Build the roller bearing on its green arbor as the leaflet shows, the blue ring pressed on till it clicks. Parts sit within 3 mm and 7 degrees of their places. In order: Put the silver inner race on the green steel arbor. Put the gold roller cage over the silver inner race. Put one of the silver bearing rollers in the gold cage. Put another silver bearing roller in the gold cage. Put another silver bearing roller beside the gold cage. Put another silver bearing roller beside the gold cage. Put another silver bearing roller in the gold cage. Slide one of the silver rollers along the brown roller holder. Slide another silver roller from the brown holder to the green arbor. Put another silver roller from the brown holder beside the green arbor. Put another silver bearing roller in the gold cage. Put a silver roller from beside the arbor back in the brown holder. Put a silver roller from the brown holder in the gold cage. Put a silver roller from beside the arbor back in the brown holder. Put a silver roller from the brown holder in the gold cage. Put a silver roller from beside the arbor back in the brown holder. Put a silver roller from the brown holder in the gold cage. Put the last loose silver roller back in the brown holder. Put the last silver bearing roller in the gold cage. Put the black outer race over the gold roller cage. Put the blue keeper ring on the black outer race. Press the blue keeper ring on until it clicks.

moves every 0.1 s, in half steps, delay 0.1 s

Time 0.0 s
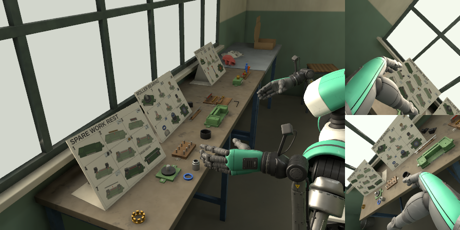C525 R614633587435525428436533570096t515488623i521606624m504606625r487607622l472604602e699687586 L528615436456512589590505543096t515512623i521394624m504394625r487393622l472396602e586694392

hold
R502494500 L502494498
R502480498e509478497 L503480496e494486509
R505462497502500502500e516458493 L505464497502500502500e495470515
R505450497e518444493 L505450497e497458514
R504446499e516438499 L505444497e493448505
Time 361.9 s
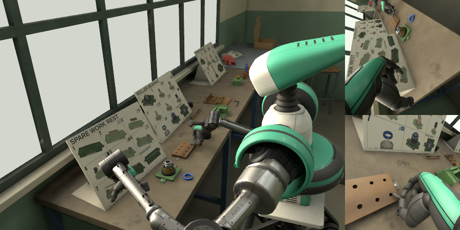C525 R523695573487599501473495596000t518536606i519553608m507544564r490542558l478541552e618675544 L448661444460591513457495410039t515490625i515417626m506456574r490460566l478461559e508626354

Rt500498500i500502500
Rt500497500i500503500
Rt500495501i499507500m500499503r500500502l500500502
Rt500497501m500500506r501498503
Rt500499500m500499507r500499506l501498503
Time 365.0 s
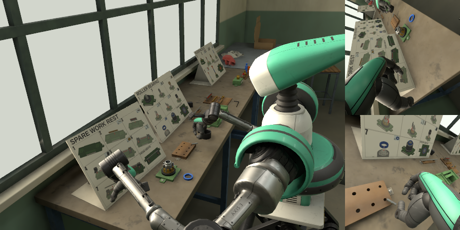C525 R523685573487599501473495596008t517531607i517563610m507543574r490540566l478540559e614674547 L448661444460591513457495410039t515490625i515417626m506456574r490460566l478461559e508626354

Rt499466515i498534512
Rt498467508i500528504
Rt498478500i501516499
Rt498489498i500507498
hold
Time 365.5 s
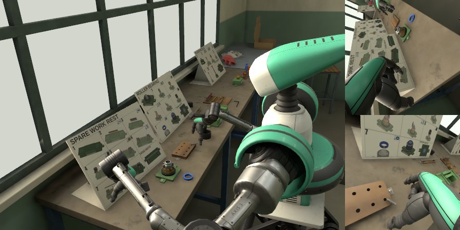C525 R523685573487599501473495596068t516491624i515604624m507543574r490540566l478540559e614674547 L448661444460591513457495410039t515490625i515417626m506456574r490460566l478461559e508626354

hold
Ri500503499
hold
hold
R502498500499502508500t500504501i500495501
R504500499497504518500t500509501i500489501
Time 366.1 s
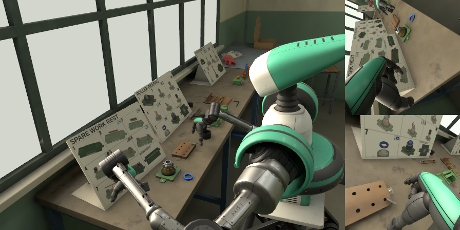C525 R523685573486599501473495596071t515488623i515604624m507543574r490540566l478540559e615674546 L448661444460591513457495410039t515490625i515417626m506456574r490460566l478461559e508626354

R507502497494504531500t500514501i500488500
R509502497491504541500t500514500
R511502498490506545500t500512500i500492499
R510502500491506547500t500513500i500488500
R510502500491506547500t500513500i500486500
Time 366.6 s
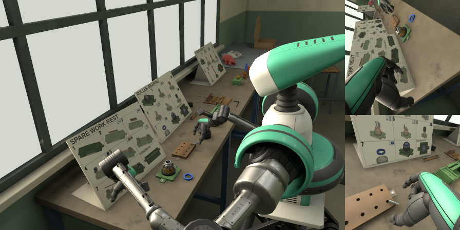C525 R524685573455589496479494598043t515507624i515586625m507543574r490540566l478540559e630677533 L448661444460591514457495410039t515490625i515417626m506456574r490460566l478461559e508626354

R510504500490506543500t500512500i500487500
R508502499492506535500t500509500i500488500
R504502499495504526500t500508500i500489500
Rt500509500i500496500
Rt500509500i500495500
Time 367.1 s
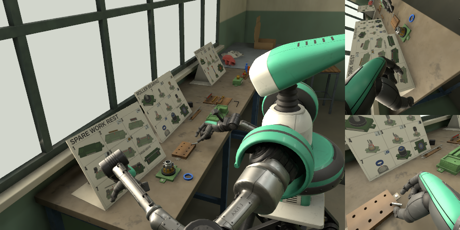C525 R525685572430571493485495599016t515524624i515566625m507543574r490540566l478540559e638678521 L448661444460591514457495410039t515490625i515417626m506456574r490460566l478461559e508626354

Rt500503499i500495499
Rt502515495i503480494m500500498r500500498l501500499
R502500500t500501500i500499500m499500500r500500501l500499501
R502508500t501513497i502491497m500500499r500500499l500500499
R500516500t499493502i499509503m500500501r500500501l500500501
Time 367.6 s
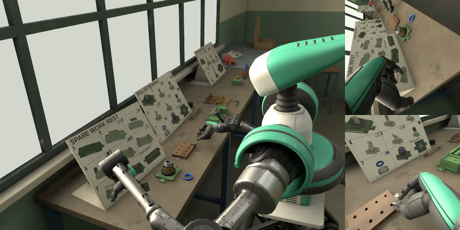C525 R525685572430571493485495599000t516535623i516556623m506543573r490540566l479539559e639678520 L448661444460591513457495410039t515490625i515417626m506456574r490460566l478461559e508626354

R498522500t500501500i500499500r500500499
R500520500500498502500t499493502i498508502r500500501e508496499
Ri499505501
hold
R500500500
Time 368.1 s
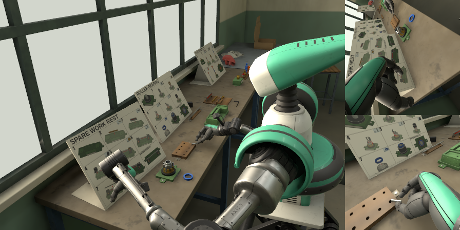C525 R525689572429570492485495599004t515533624i516560625m506544574r490540566l478539560e640677520 L448661444460591513457495410039t515490625i515417626m506456574r490460566l478461559e508626354

hold
hold
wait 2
R500504500
R500512500500500498500
R500514500
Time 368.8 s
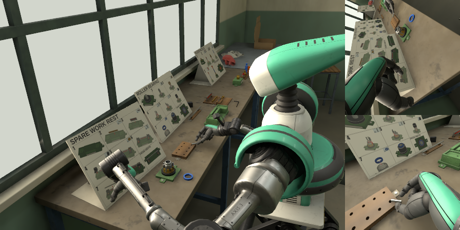C525 R525690572429570492484495599006t515531624i516562625m506544574r490540566l478539560e640677519 L448661444460591513457495410039t515490625i515417626m506456574r490460566l478461559e508626354

R500512500
R500508500
hold
hold
hold
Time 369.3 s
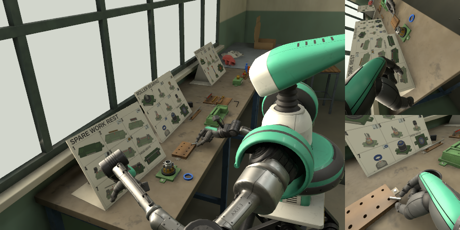C525 R525692572430571493484495599006t515531624i516562625m506544574r490540566l478539560e640677519 L448661444460591513457495410039t515490625i515417626m506456574r490460566l478461559e508626354

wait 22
R502498500
hold
hold
hold
hold
hold
hold
hold
hold
R498500500
hold
R500500500
hold
hold
hold
hold
hold
Rt500505500i500496500
hold
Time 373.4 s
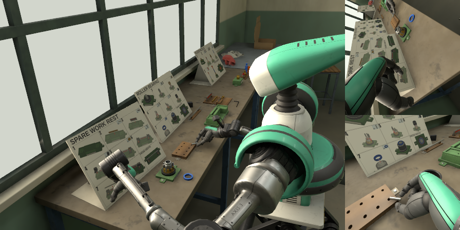C525 R525692572430571493484495599006t515532624i516562625m506544574r490540566l478539560e640677519 L448661444460591513457495410039t515490625i515417626m506456574r490460566l478461559e508626354

Ri500496500
Rt500504500i500496500
Rt500504500i501496500
Rt500504500i501495500
Rt500502499i500497499r500500499
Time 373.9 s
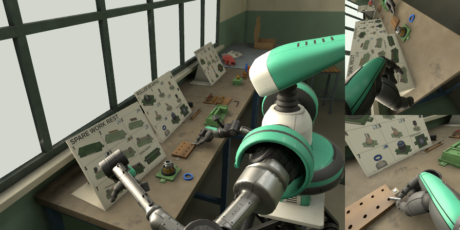C525 R525692573430571493484495599000t515537625i516557626m506544574r490540566l478539560e640677519 L448661444460591513457495410039t515490625i515417626m506456574r490460566l478461559e508626354

Rt500503498i500496498m500500498r500500497l501500498
Rt501506498i501494498m500500497
Rm500500497r500500497l500500497
Rm500500497
hold
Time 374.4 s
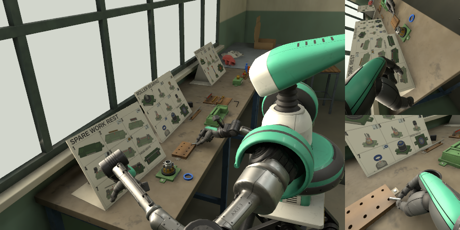C525 R525692572430571493484495599000t515538624i516556626m506544571r490540563l479539557e640677519 L448661444460591513457495410039t515490625i515417626m506456574r490460566l478461559e508626354

Rm500500498r500501498l500501498
hold
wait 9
R500498500
R500496500
R500494500
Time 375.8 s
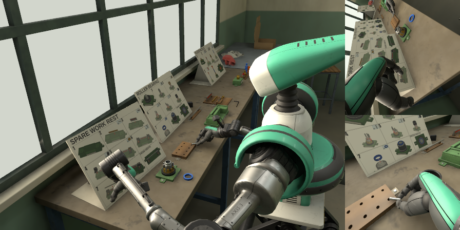C525 R525692572430571492484495599000t515538624i516556626m507544569r490541561l478540555e640677519 L448661444460591513457495410039t515490625i515417626m506456574r490460566l478461559e508626354

R500494500
hold
hold
hold
hold
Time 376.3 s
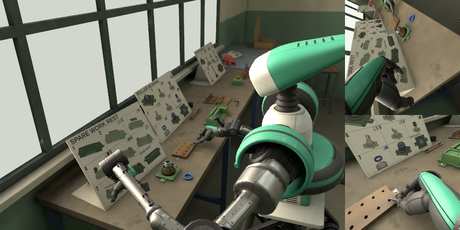C525 R525691572430571493484495599000t516542623i517552625m507544568r490541561l478540555e640677519 L448661444460591513457495410039t515490625i515417626m506456574r490460566l478461559e508626354

hold
R500500500500500498500
R498500500501500496500t499500500i500499500m500500505r500499505l501499504
R496498499501500494500t500501500i500499500m500500503r500500503l501499503
R496498499501500492500m500500501r500500501l500500501
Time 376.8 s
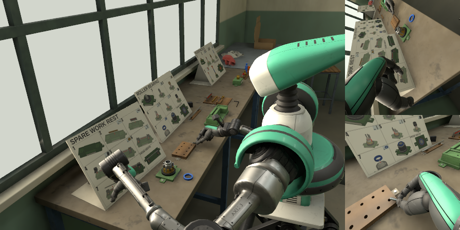C525 R525691572431572493484495599000t516541623i517552625m507543571r490540563l479540557e639678520 L448661444460591513457495410039t515490625i515417626m506456574r490460566l478461559e508626354

R496498499504500491500i500498499m500500497r500501498l500501498
R496498501504500489500r500501498
R496498499502500488500t500502499r500501498
R496498499502500488500
R496498499504500489500m500500499l500500499
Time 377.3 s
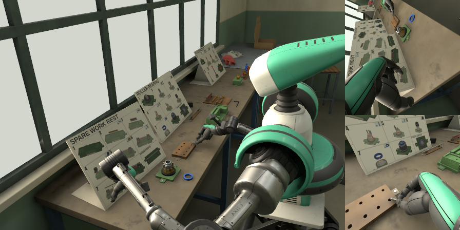C525 R524691572439579495484494598000t516541623i517551624m507543569r490542561l479540556e636678523 L448661444460591513457495410039t515490625i515417626m506456574r490460566l478461559e508626354

R496498501504500489500
R494498499502500488500
R494498499502500490500
R496500499504500491500
R496500499504500489500
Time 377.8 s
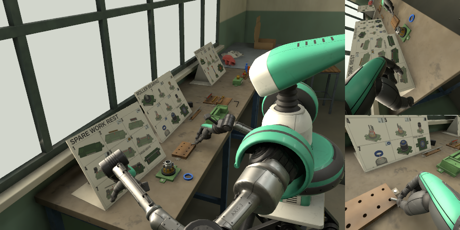C525 R523690572447585497483492598000t516541623i517552625m507544568r490542561l478540555e632679527 L448661444460591513457495410039t515490625i515417626m506456574r490460566l478461559e508626354

R496500499502500488500t500502500
R496500499502500488500
R496500499502500490500
R498500500503500492500
R498500500503500494500
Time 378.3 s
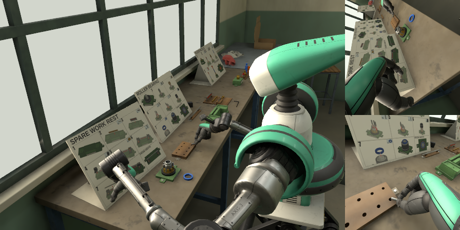C525 R523690572455589500482492598000t516541624i517551624m507543568r490542561l478540555e628679530 L448661444460591513457495410039t515490625i515417626m506456574r490460566l478461559e508626354

R498500500501500496500
hold
hold
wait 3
Rt500506498i501494498
Rm500500501
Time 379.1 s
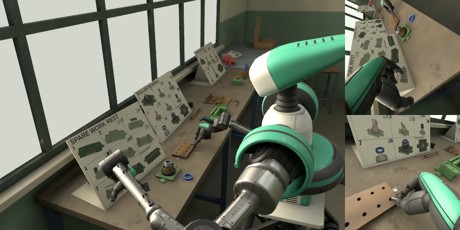C525 R522690572456590500482492598000t515540624i517552625m507543568r490542561l478540555e627679531 L448661444460591513457495410039t515490625i515417626m506456574r490460566l478461559e508626354

Rl501500501
R502500500e503496507
hold
Rr500499501
hold
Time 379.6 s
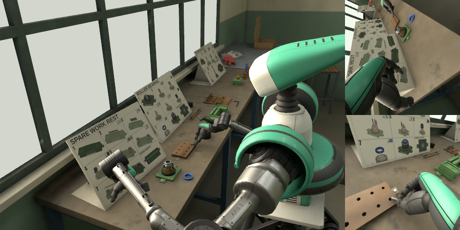C525 R523690572456590500482492598000t515541624i517552625m507543569r490542561l479540556e627679531 L448661444460591513457495410039t515490625i515417626m506456574r490460566l478461559e508627354

hold
R500498502
R500496502t501505498i501495498
R500494500t500502499i500499499m500500502r500500501l500499501
R500492500t500494501i499507501m500500504r500500502l500499502
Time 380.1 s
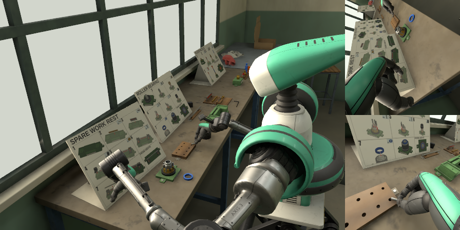C525 R523690572456590500482492598000t515542623i517551624m507543569r490541562l479540556e627679532 L448661444460591513457495410039t515490625i515417626m506456574r490460566l478461559e508626354

R502494500499500508500t500490501i499511501m500500505l500499503
R506496501495500515500i499509501m500500502r500500502l500500502
R508498499494500523500m500500501r500500502l500500502
R508498501493500529500
R508500501490500533500
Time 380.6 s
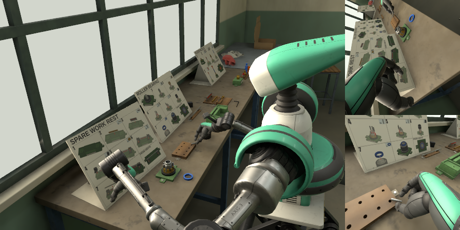C525 R523689572445584497483493598006t515532624i516562625m507543574r490541565l479539559e631679528 L448661444460591513457495410039t515490625i515417626m506456574r490460566l478461559e508626354

R508500501490500531500
R508504501494500521500
R504508501498500512500
R502508500499500506500
hold
